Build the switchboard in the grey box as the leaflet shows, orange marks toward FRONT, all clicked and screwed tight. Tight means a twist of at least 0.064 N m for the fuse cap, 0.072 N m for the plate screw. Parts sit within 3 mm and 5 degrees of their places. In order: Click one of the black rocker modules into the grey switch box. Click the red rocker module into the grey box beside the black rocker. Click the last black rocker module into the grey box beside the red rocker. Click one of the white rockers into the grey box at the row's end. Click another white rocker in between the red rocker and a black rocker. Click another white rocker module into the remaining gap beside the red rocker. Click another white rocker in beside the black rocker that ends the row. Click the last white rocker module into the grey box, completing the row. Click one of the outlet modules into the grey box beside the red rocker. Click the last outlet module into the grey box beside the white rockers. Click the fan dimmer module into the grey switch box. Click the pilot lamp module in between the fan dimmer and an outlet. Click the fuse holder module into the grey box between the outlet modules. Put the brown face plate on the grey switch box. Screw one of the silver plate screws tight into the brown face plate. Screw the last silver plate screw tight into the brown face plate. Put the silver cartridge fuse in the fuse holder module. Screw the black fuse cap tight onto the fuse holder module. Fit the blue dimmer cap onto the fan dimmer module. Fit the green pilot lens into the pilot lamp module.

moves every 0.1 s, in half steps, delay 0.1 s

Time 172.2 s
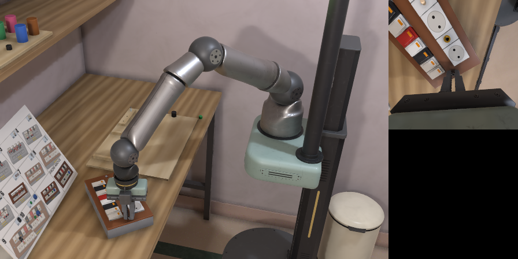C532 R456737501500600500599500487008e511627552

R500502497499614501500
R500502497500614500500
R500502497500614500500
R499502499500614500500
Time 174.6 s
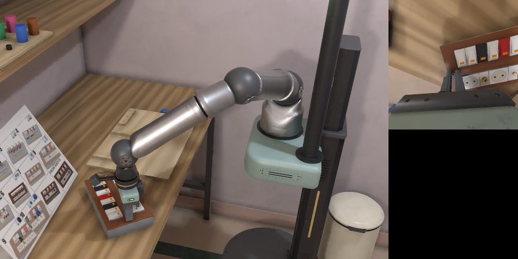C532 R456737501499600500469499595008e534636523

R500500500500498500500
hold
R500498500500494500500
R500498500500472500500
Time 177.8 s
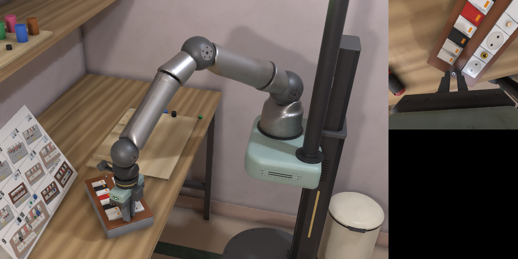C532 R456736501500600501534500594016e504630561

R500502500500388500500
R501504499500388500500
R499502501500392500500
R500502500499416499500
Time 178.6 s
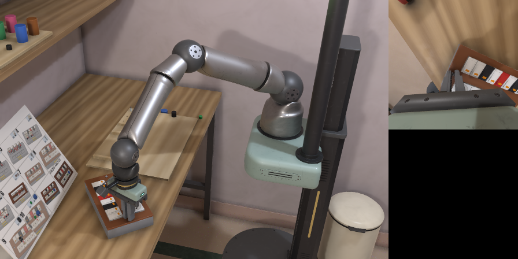C532 R456737501500600500417500556007e498636570

R503502500500506500500
R503502500500530500500
R503502500500558500500
R503502500500586500500
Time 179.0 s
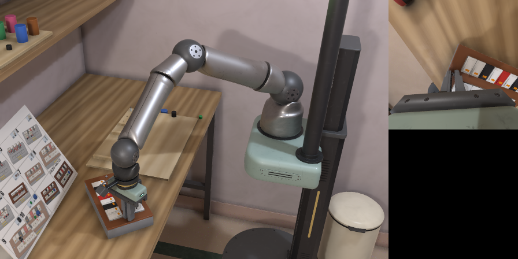C532 R456737501499600500422500563007e498636569

R503502500501604499500
R501502499501612499500
R503502497500614500500
R503502497500616500500
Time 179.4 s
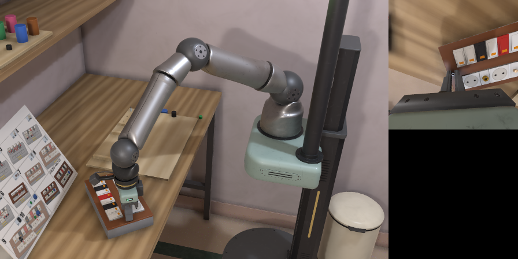C532 R456737501500600500484500599007e501633565

R503502497500614500500
R503502497500614500500
R503502497500616500500
R502502496500616500500
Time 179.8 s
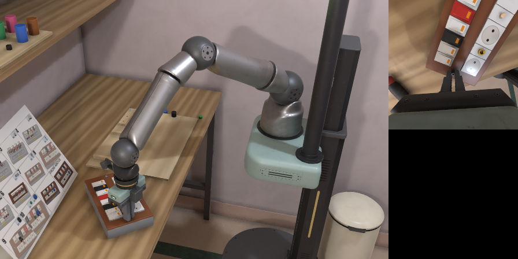C532 R456737501500600500565500576007e505629559

R502502496500614500500
R502502496500614500500
R500502497499616501500
R500502497499616501500
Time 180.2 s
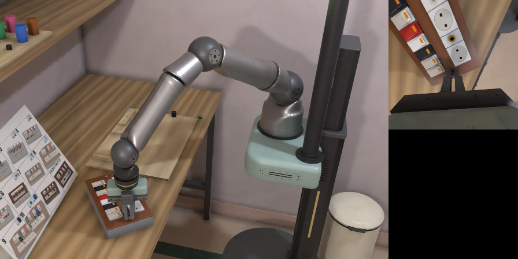C532 R456737501500600501599500510007e510627553

R500502497500614500500
R500502497500614500500
R500502497499614501500e527500464
R500502497500614503500
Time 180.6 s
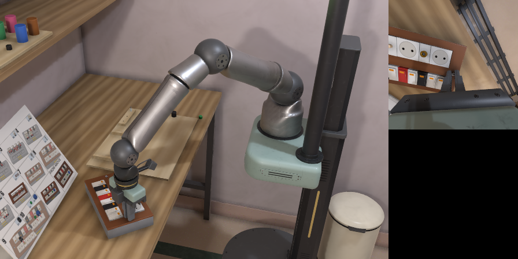C532 R457737501501600500564500423007e515627547

R500502497501616501500
R499502499500616500500
R499502499500614500500
R499502499500614500500
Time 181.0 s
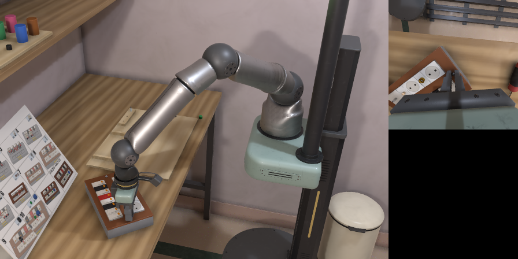C532 R457737501500600500493500400007e520627540

R499502499501616501500
R499502499501614501500
R499502499500614500500
R500502500499616501500
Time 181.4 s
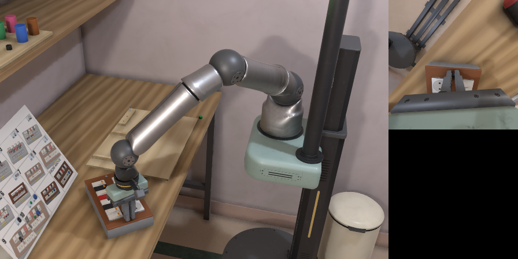C532 R457737501500600500414500450007e525629534

R500502500501616501500
R500502500501614501500
R500502500500614500500
R500502500500614500500
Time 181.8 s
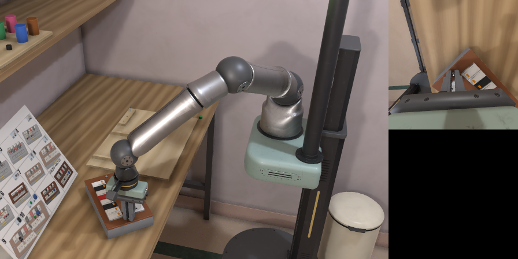C532 R456737501500600500406500534007e529632528

R503502500500610500500e522522471
R503502500500586500500
R503502500500556500500
R501502499501528499500
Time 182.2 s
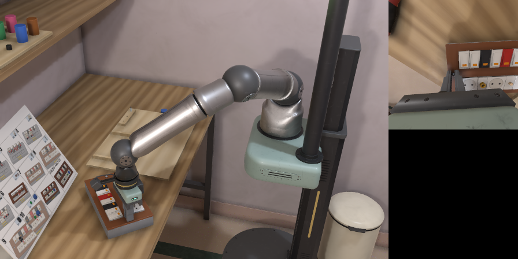C532 R456737501500600500451500587007e533636523

R501502499501510499500
hold
hold
R501502499500500500510
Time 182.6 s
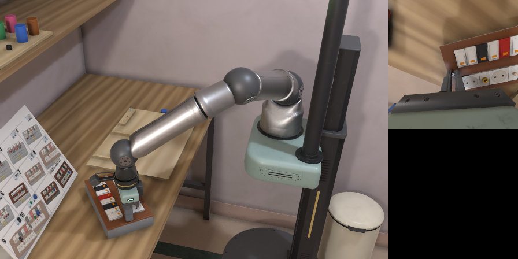C532 R456737501500600500469500595007e534637523

R501502499500500500508
hold
hold
R500498500500484500500
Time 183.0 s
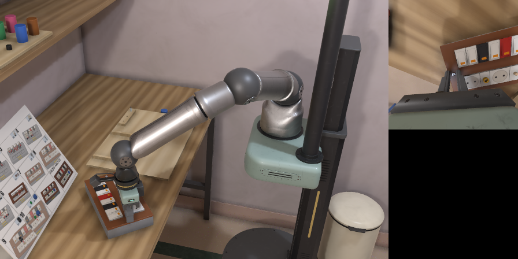C532 R456737501500600500469500595015e534637523

R500494500500456500500
R500494500500426500500
R500498500500404500500
R500498500500392500500
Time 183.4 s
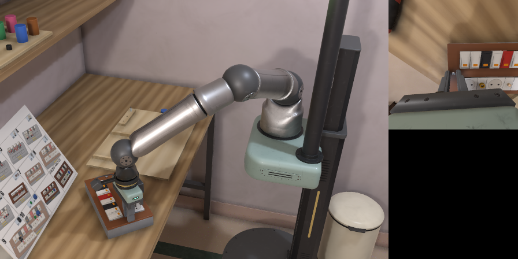C532 R457737501500600500441500580015e532635525

R500498500500388500500
R500500500500386500500e484486521
R500500500500386500500
R500500500501386499500
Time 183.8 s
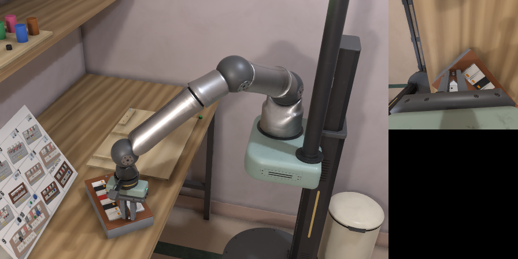C532 R456736501499600500402499520015e529631530

R499500501501388499500
R500500500499388499500
R500500500499388499500
R500500500500388500500
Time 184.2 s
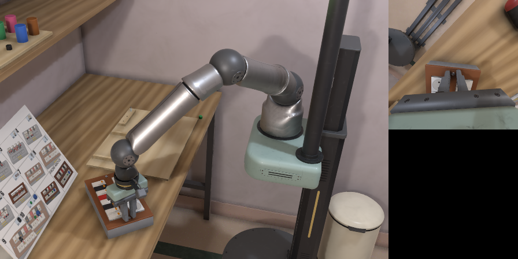C532 R457737501500600500429500429015e524628536

R500500500500386500500
R501500501500386500500
R500500500500388500500
R500500500500388500500
